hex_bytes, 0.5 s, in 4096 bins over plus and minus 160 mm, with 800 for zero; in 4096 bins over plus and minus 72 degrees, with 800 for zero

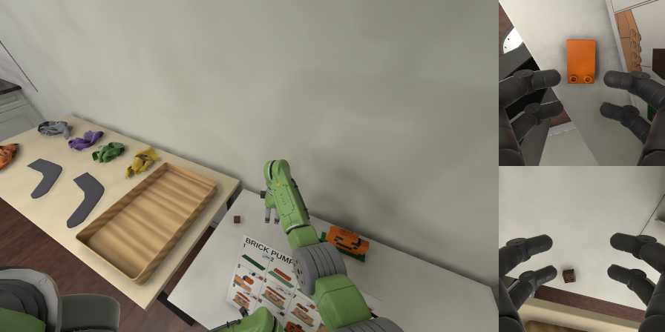R 97 720 470, 1 100 1, -12 1 -99, 54, tips 18 -35 135, 18 35 135, -18 35 135, -18 -35 136. L 34 851 68, 0 100 0, 77 0 64, 39, tips 18 27 131, 18 -27 130, -18 -27 131, -18 27 130. Base. Camera 1626, 0 69 73, 100 0 0

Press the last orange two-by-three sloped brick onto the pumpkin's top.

80080080080080080092580080080080080080080080080080080080080D7E498A80B8077E4B1E800800800800800800800800800800800800800800800
